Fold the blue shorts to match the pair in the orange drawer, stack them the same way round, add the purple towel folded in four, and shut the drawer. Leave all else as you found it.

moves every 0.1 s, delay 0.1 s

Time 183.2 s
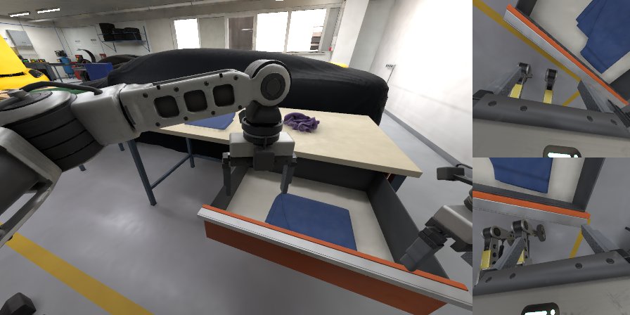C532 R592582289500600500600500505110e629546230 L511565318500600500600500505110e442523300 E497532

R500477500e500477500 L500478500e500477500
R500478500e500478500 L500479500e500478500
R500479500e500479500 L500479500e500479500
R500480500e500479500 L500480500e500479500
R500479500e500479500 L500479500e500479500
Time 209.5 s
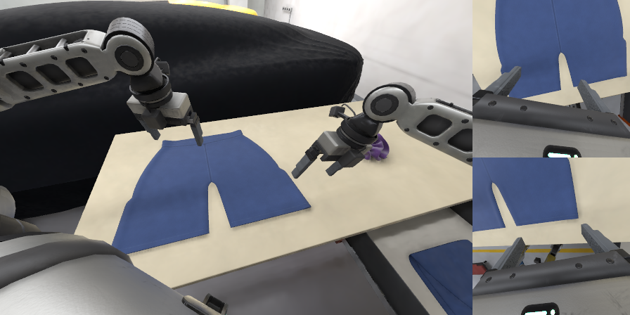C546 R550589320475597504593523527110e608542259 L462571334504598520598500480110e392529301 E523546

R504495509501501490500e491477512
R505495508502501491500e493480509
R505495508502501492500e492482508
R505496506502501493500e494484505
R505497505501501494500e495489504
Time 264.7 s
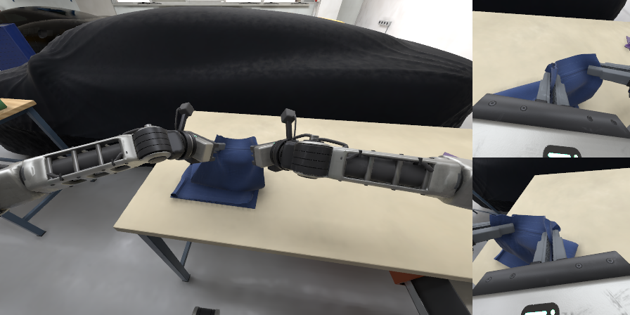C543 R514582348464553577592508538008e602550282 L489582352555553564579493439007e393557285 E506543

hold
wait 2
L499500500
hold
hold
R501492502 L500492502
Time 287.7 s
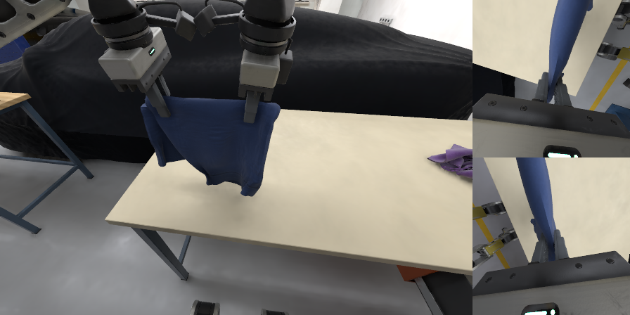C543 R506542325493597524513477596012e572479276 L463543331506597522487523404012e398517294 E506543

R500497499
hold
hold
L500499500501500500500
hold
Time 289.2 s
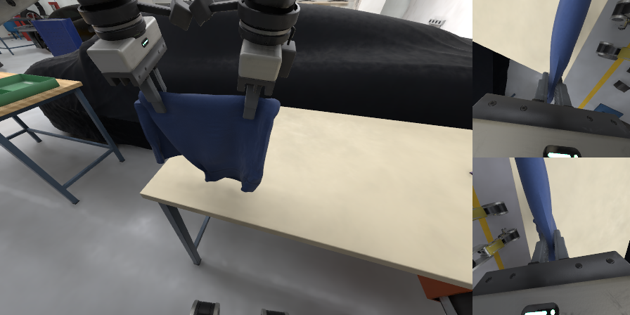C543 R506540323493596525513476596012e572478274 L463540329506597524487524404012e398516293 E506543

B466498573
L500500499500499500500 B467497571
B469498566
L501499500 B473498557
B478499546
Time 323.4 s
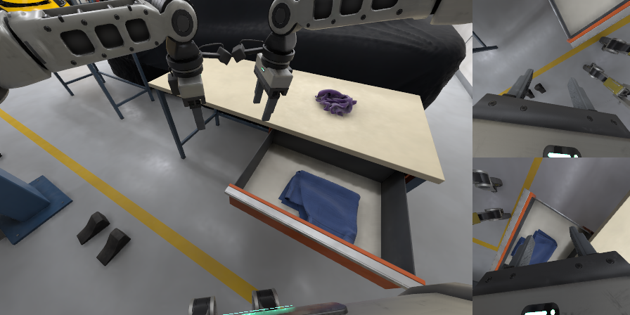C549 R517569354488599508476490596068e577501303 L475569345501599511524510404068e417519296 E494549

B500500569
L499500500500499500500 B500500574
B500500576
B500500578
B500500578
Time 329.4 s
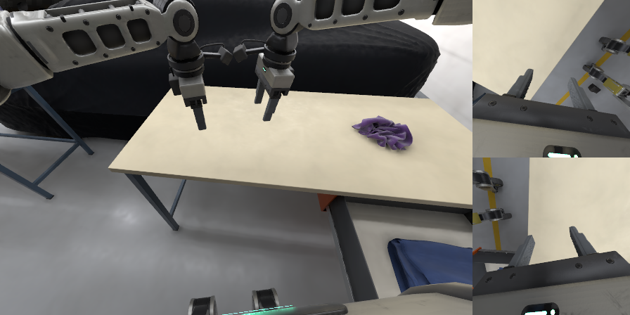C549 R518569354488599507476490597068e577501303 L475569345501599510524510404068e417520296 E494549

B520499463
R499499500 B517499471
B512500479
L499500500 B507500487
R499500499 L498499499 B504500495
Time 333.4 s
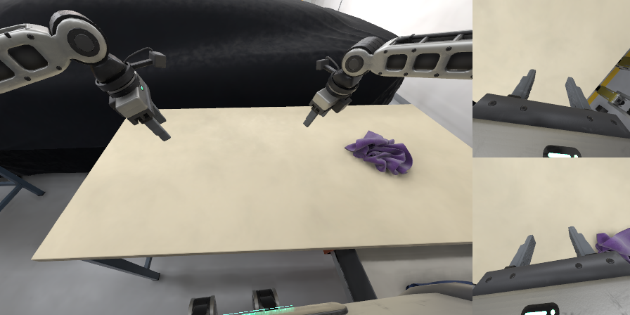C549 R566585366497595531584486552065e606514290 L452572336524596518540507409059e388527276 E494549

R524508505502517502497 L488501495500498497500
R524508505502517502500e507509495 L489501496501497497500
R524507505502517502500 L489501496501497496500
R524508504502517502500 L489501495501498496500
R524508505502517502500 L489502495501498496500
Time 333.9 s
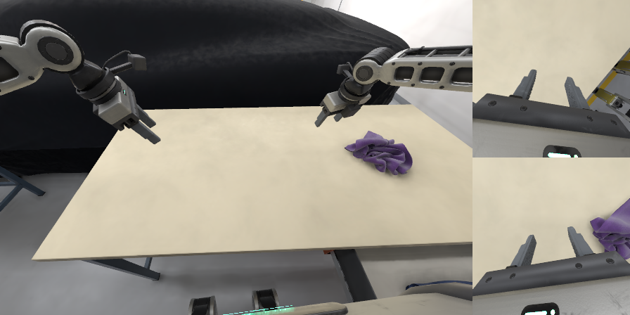C549 R579590369503594534597489522062e609519288 L446572333529593520545505411056e382529268 E494549

R525508505501517502500 L489501496500498497497
R525508505501517502500 L488501496500498497500
R524508504502517502500 L488501496501498497500
R524507504502517502500 L489501495501498496500
R525507505502517502500 L489501495501498496500
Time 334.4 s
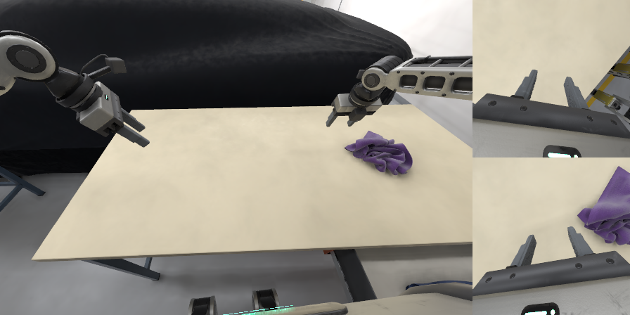C549 R593594371511593534599492490062e610522287 L440573331535591523548504413053e378531261 E494549

R525508505502517502500 L489501496501498497500
R524508505502517502497 L489501495500498497497
R524508504502517502500 L489501495500498496500
R523507504502517502500 L489501496501498496500
R518506503501513502500 L491501497
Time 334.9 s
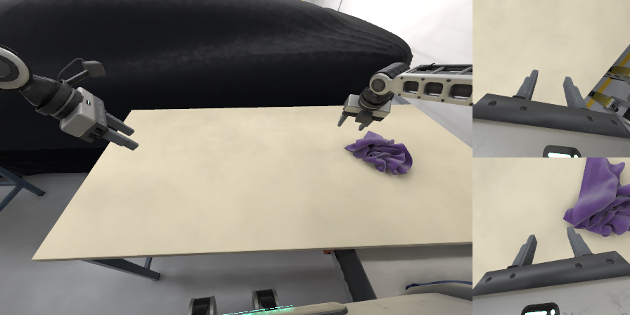C549 R606599374518593533591497458059e610525288 L433573328540588525552501415050e374532253 E494549

R512504503501509502500 L494501498500499498500
R506503501 L497500499
R502501500500501500500
L500500500
hold
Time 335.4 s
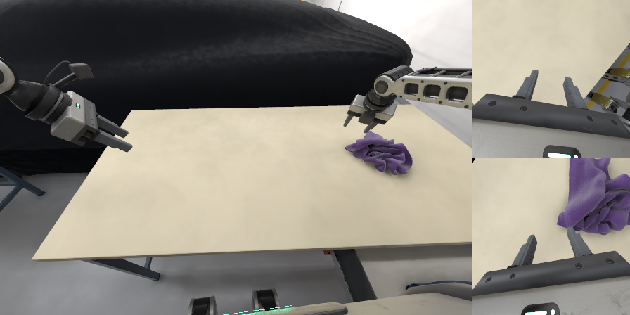C549 R612601375520593531584500445059e609527289 L431574327542587527553500415050e373532249 E494549

hold
hold
R500499501
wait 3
R501503500501504499500
R503506501502507498495 L500500501
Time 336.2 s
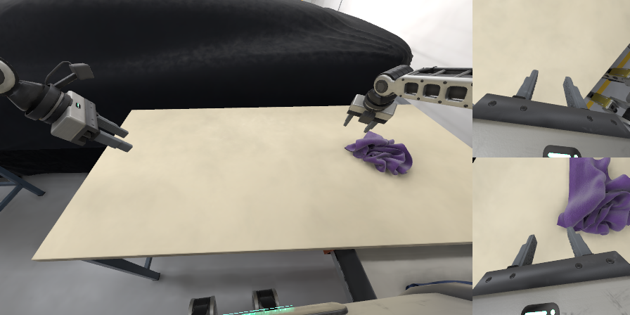C549 R612600375521593531584500445059e609527290 L431574327542587526553500415050e373532249 E494549

R505510502503511496500
R506512502504514495497
R506512502504514496500
R506512502504514496496
R506512501504515495500
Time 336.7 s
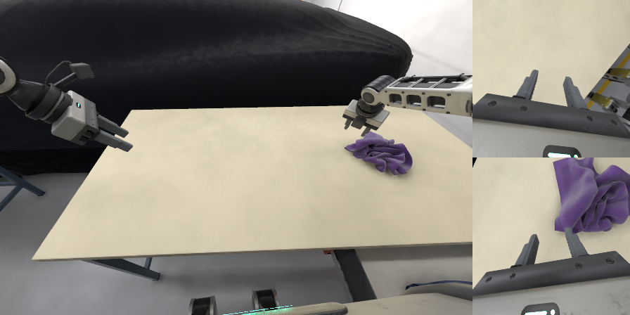C549 R615606376534589531569499427047e606528293 L431574327542587526553500415050e373532250 E494549

R506512501504515495497
R506511501504515496500
R506511501503515496500
R506514501503514495500
R506517501502513494500
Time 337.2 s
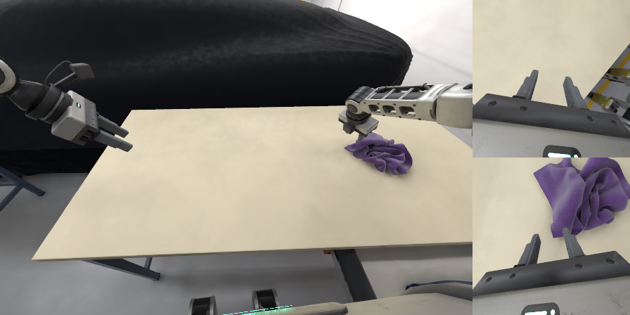C549 R618613377549583524546499411044e599533298 L431574327542587526553500415050e373532250 E494549

R509521501501512494500
R509524501500512494497
R507521501500510495500
R504515500500506496500
R503507499500503498500
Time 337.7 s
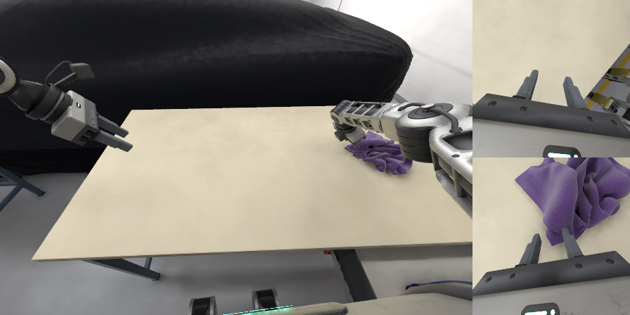C549 R622624377562577514526497403041e584548305 L431574327542587526553500415050e373532249 E494549

hold
hold
hold
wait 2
R500500499500500500494
R500500498500500500488
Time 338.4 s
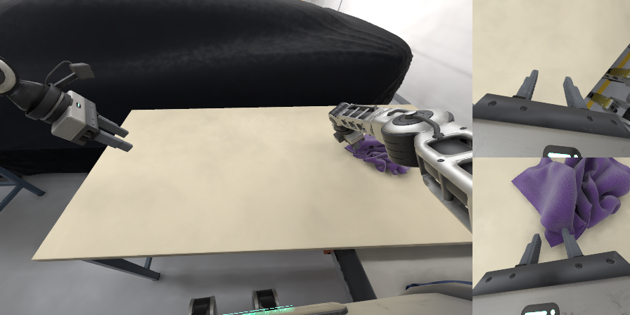C549 R623625377563577513524496403041e580551305 L431574327542587526553500415050e373532250 E494549

R501500497
R501499497500500500494
R501499497
R501500497500500500494
R502501496
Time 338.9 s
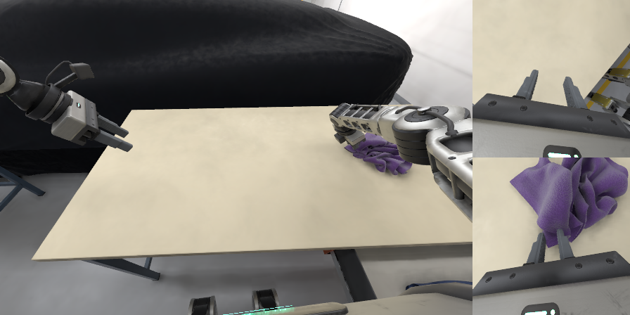C549 R623625375563577513524496403017e584549305 L431574327542587526553500415050e373532250 E494549

R501500497500500500491
R500499497500500500491
R500500497500500500505
R501500498
hold
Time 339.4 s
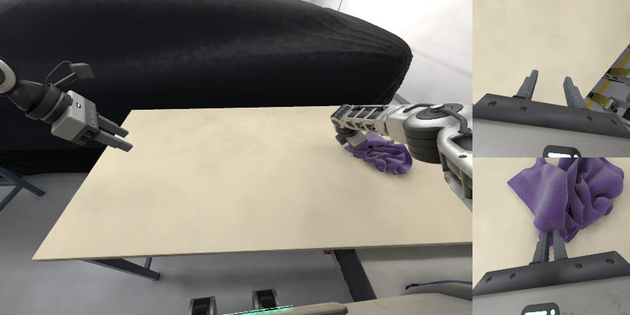C549 R624625373563577513524496403011e587547304 L431574327542587526553500415050e373532250 E494549

hold
R500500500500500500494
R500500500500500500494
hold
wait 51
R499499503500497500525
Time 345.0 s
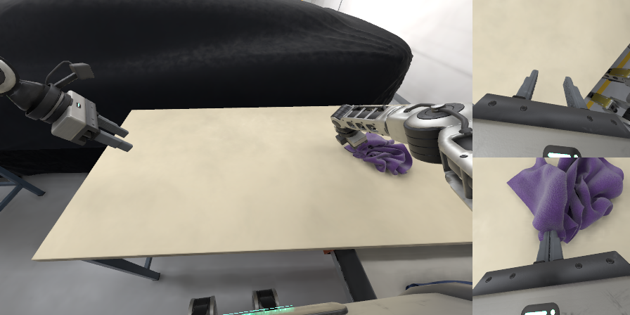C549 R624625373563577513524496403000e587547304 L431574327542587526553500415050e373532250 E494549

R499498506500495500540
R499499507500493500521
R500501507500493500500
R501505504500495500500
R502509502500497500500
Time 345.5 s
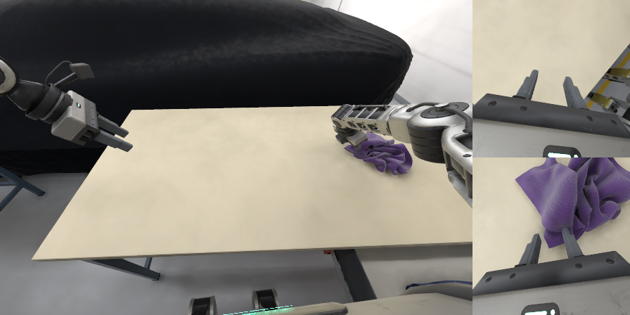C549 R623624376561577519533496406042e588546303 L431574327542587526553500415050e373532250 E494549

R501512500
R501512500
hold
R500507500
hold
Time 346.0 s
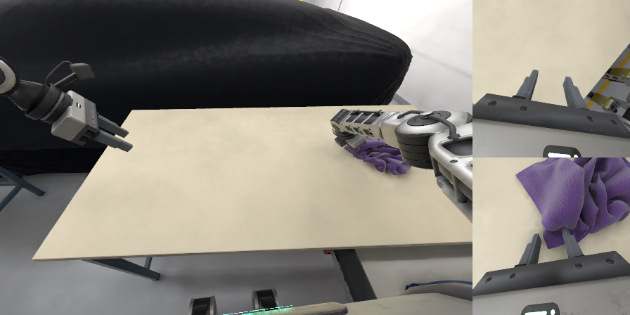C549 R624628377562576520535496407042e586550304 L431574327542587527553500415050e373532250 E494549

hold
R500506500497500500500
R500506500494500499493
R500506499495500499500
R500505498497500499493
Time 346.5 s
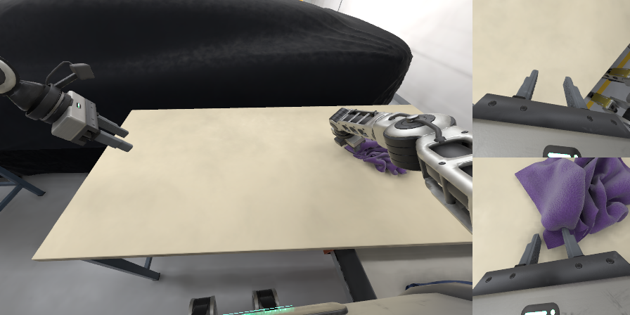C549 R624628377563576516535490407035e580554305 L431574327542587527553500415050e373532250 E494549

R501504497 L501500500
R501504497500500501492
R501503496
R501504497500500501495
R501504496
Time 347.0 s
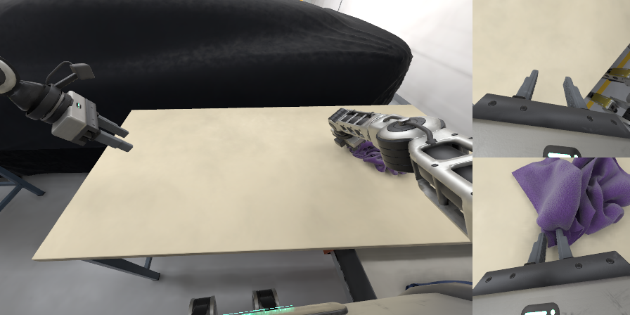C549 R625628376564576514535488407020e580554305 L431574327542587527553500415050e373532250 E494549

R501504496500500501493
R502504496
R501504497500500501495
R501504497
hold
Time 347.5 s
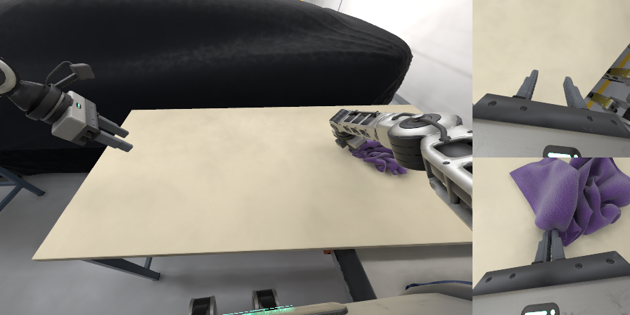C549 R625628374564576514535488407004e584552304 L431574327542587527553500415050e373532250 E494549

hold
hold
hold
R500494498501499501500
R498482498502498502500
R497468498503497502500
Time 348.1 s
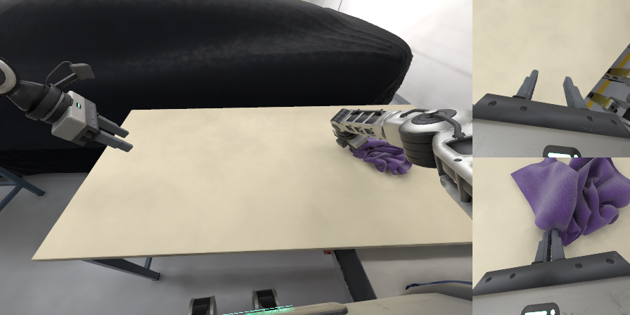C549 R625626374563576516537489408004e586549303 L431574327542587526553500415050e373532249 E494549

R494459498503496501500
R492456497503493500500
R490456496503490500500
R488458494503488500500
R485459493503488499500
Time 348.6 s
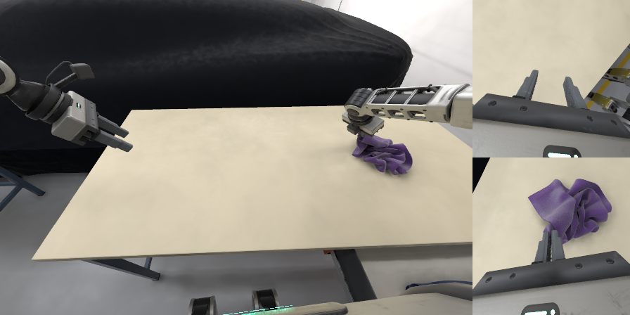C549 R621604372559575528548495413004e603531295 L431574327542587526553500415050e373532250 E494549

R483460491503489499500
R482460491503489499500
R482460490503489499500
R482460490503489499500
R481461490503489499500
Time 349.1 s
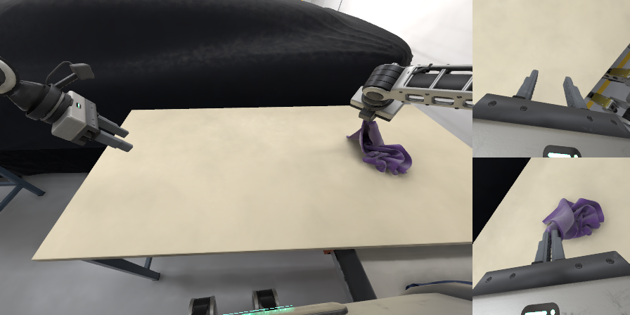C549 R611582367553572545566499425004e614522282 L431574327542587526553500415050e373532250 E494549

R481461490502489499500
R480461490503488499500e509492482
R479462489504487498500 Le499497499
R478462488504487498500
R477462489504487498500
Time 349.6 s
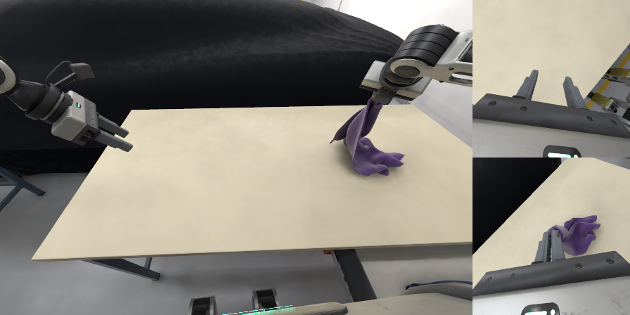C549 R600560361543567560581501442004e620519272 L431574327542587526553500415050e373532250 E494549

R476463489503487498500
R476463488503488498500
R475463488504488498500
R474464488504487498500
R474464489504486498500
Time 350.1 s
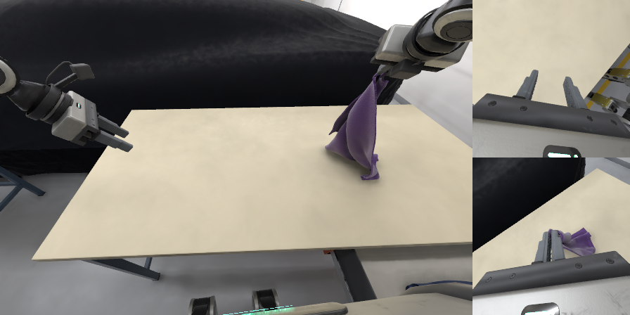C549 R587540354529561573593501462004e623518266 L431574327542587526553500415050e373532249 E494549

R473464489504486498500
R472464489505487499500e499491497
R471465490505487500500e498489498
R470465490505487500500e497488500
R470465490505487500500e496487501
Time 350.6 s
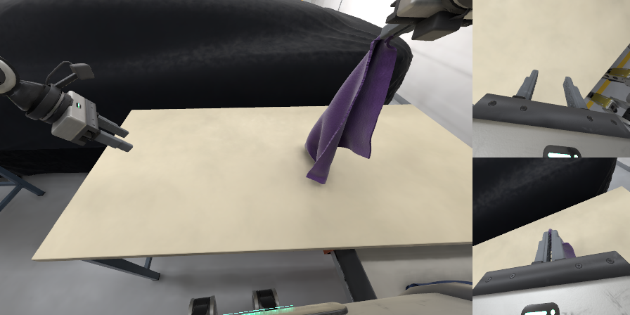C549 R572520348511554583599501487004e623513264 L431574327542587526553500415050e373532250 E494549

R469465491505487500500
R468465491506487500500
R467466492506487500500
R468468492505487500500
R474475494504489500500
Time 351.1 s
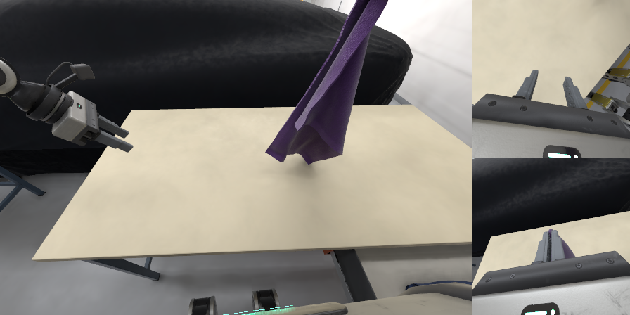C549 R555502343490546588599501511004e620506266 L431574327542587526553500415050e373532249 E494549

R482483496503492500500
R491491498502496500500
hold
R500500500
hold
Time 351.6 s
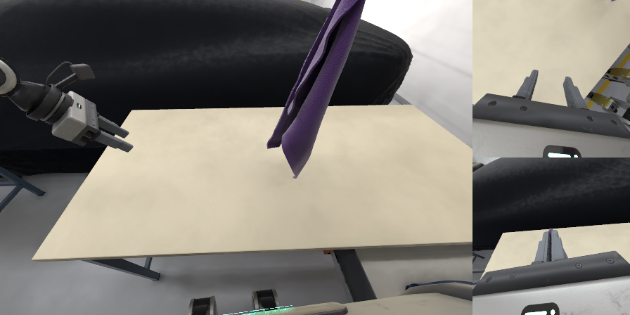C549 R548495342482543589598500520004e618503267 L431574327542587526553500415050e373532249 E494549

hold
R500500500500499500500
E500498
E495481
E487454
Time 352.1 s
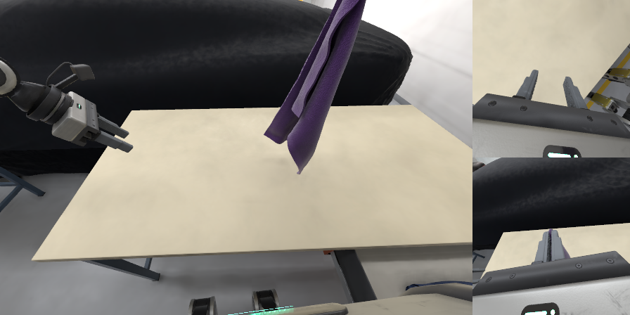C549 R548496342481543588598500521004e618503267 L431574327542587526553500415050e373532249 E494548

E480430
E478425
E483442
hold
hold
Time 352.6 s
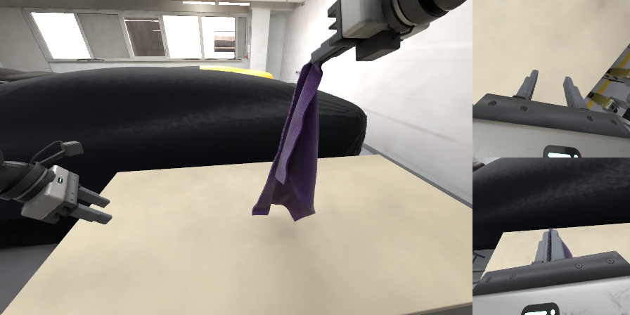C530 R537502343473543586595500530004e614510275 L422581318540587530561500421050e372539235 E489530

hold
hold
hold
hold
hold
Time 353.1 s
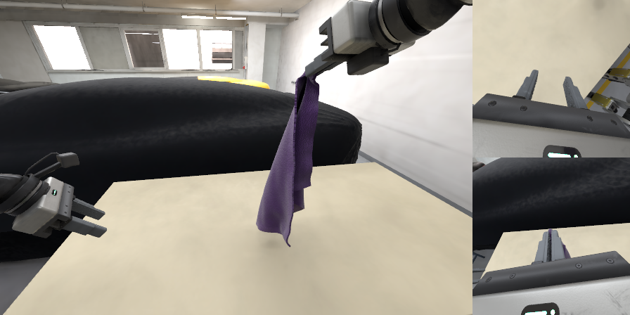C529 R536503343472543586595500531004e614511276 L421582317539587531562500421050e372539234 E488529

hold
hold
hold
hold
hold
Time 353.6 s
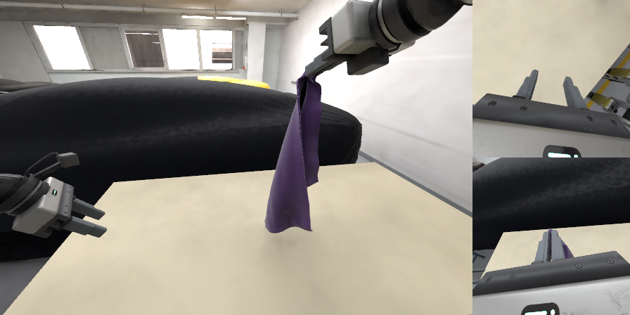C529 R536503343472543586595500531004e614511276 L421582317539587531562500421050e372539234 E488529

hold
hold
hold
hold
hold
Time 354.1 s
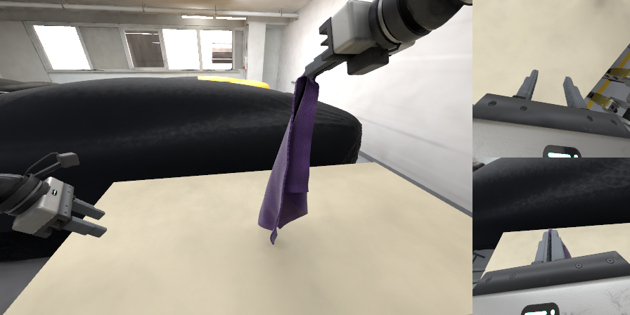C529 R536503343472543586595500531004e614511276 L421582317539587531562500421050e372539234 E488529

hold
hold
hold
hold
hold
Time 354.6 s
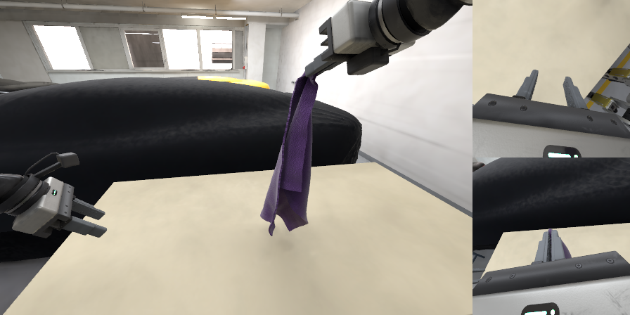C529 R536503343472543586595500531004e614511276 L421582317539587531562500421050e372539234 E488529

hold
hold
hold
hold
hold
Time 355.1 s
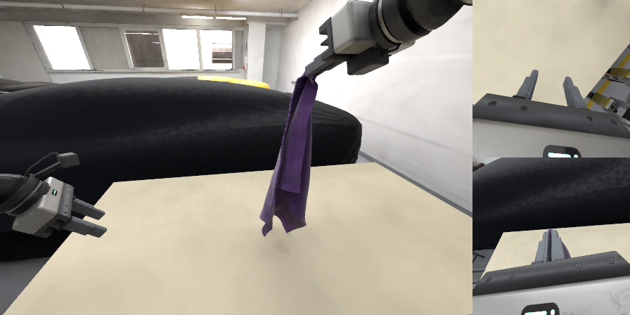C529 R536503343472543586595500531004e614511276 L421582317539587531562500421050e372539234 E488529

hold
hold
hold
hold
hold
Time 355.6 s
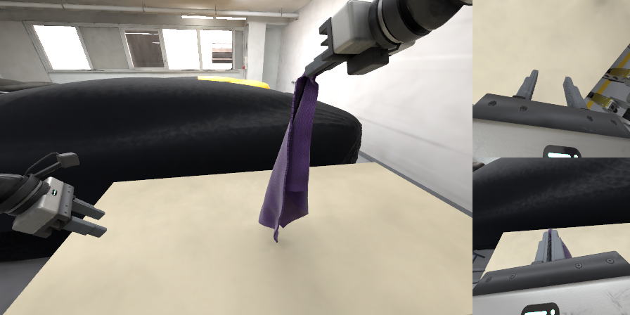C529 R536503343472543586595500531004e614511276 L421582317539587531562500421050e372539234 E488529

hold
hold
hold
hold
hold
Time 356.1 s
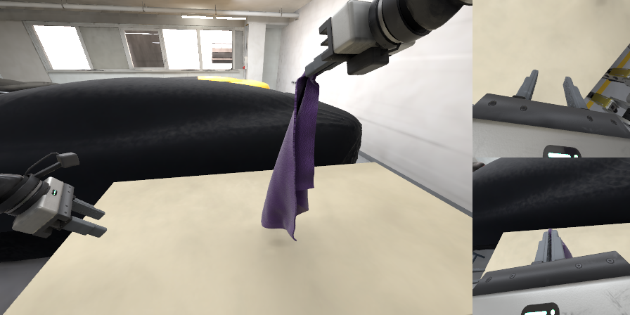C529 R536503343472543586595500531004e614511276 L421582317539587531562500421050e372539234 E488529

hold
hold
hold
hold
hold
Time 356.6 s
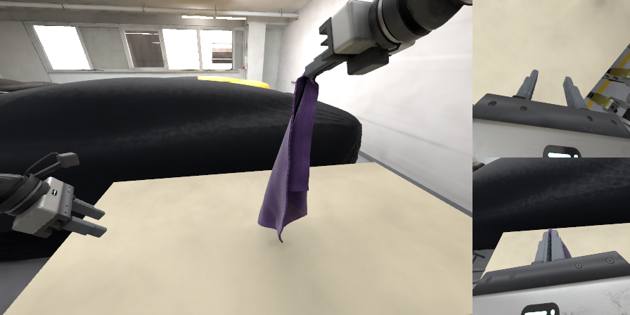C529 R536503343472543586595500531004e614511276 L421582317539587531562500421050e372539234 E488529

hold
hold
hold
hold
hold
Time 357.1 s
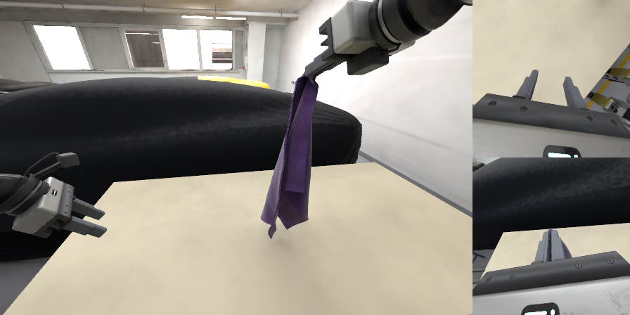C529 R536503343472543586595500531004e614511276 L421582317539587531562500421050e372539234 E488529

hold
hold
hold
hold
hold
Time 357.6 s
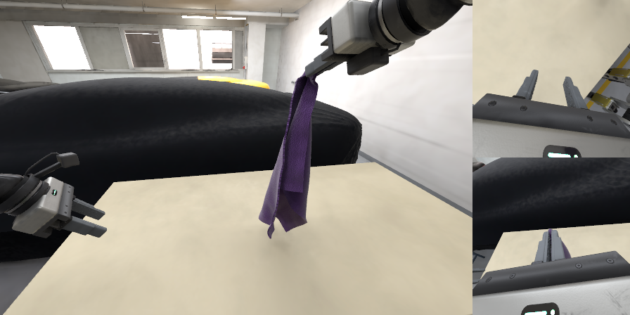C529 R536503343472543586595500531004e614511276 L421582317539587531562500421050e372539234 E488529

hold
hold
hold
hold
hold
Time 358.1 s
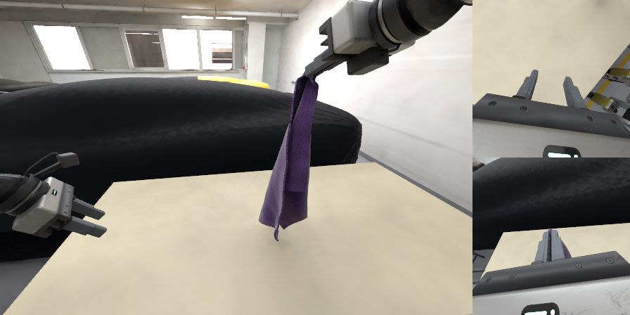C529 R536503343472543586595500531004e614511276 L421582317539587531562500421050e372539234 E488529

hold
hold
hold
hold
hold
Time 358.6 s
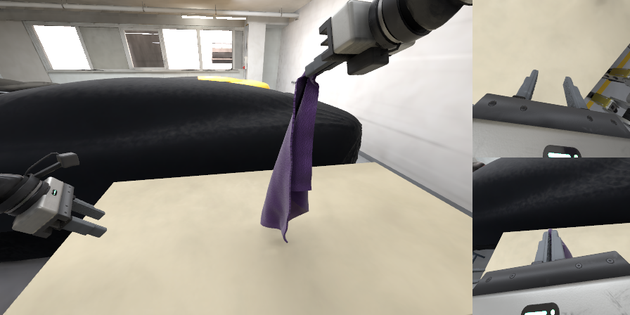C529 R536503343472543586595500531004e614511276 L421582317539587531562500421050e372539234 E488529

hold
hold
hold
hold
hold
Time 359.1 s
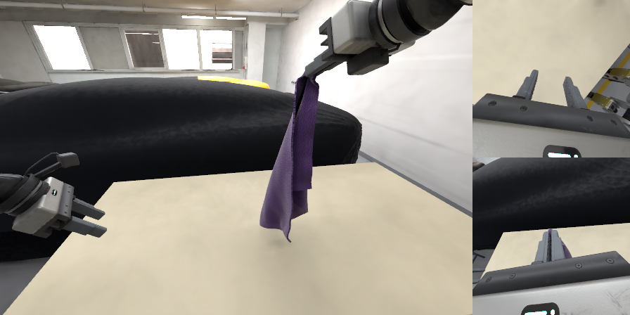C529 R536503343472543586595500531004e614511276 L421582317539587531562500421050e372539234 E488529

hold
hold
hold
hold
hold
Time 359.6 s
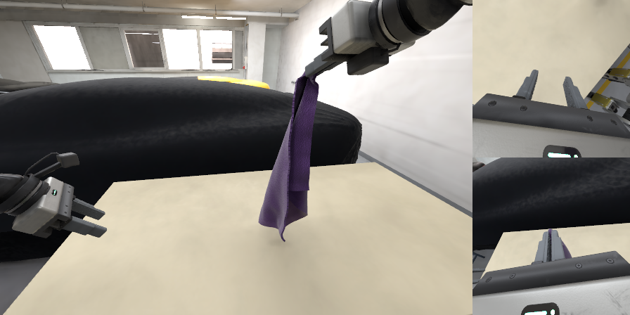C529 R536503343472543586595500531004e614511276 L421582317539587531562500421050e372539234 E488529

hold
hold
hold
hold
hold
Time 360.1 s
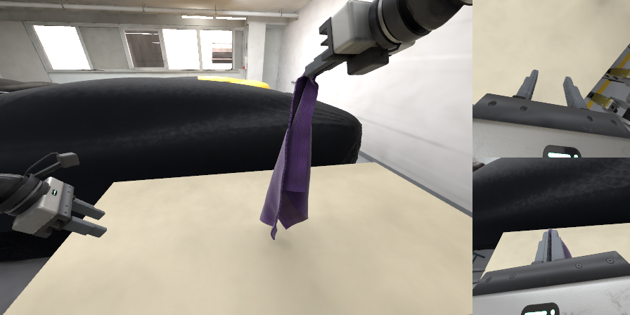C529 R536503343472543586595500531004e614511276 L421582317539587531562500421050e372539234 E488529

hold
hold
hold
hold
hold
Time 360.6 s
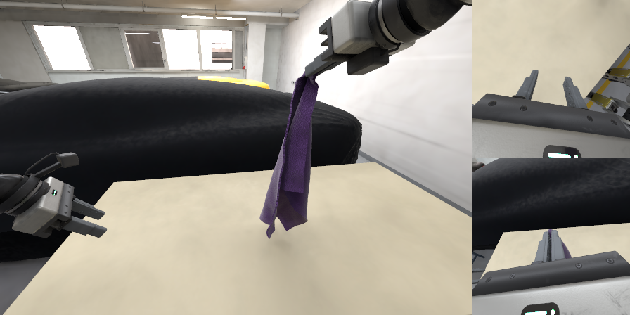C529 R536503343472543586595500531004e614511276 L421582317539587531562500421050e372539234 E488529

hold
hold
hold
hold
hold
